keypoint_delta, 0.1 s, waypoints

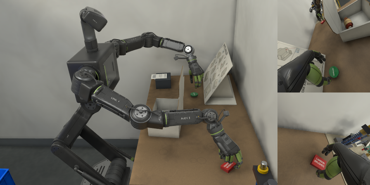R 310 842 834, 0 100 0, 62 0 -78, 59, tips 15 10 124, 24 84 126, 6 84 125, -10 40 66, -21 39 60. L 281 787 1481, 0 100 0, -29 0 96, 57, tips 15 -11 125, 23 -83 126, 6 -83 125, -10 -40 66, -21 -39 60. Base. Camera 884, -5 48 88, 99 11 0

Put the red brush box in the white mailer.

R500525501498501503504501496t500500500i500500500m500500500r500500500l500500500 L500500500499500504501500495t500500500i500500500m500500500r500500499l500500499 B499500500
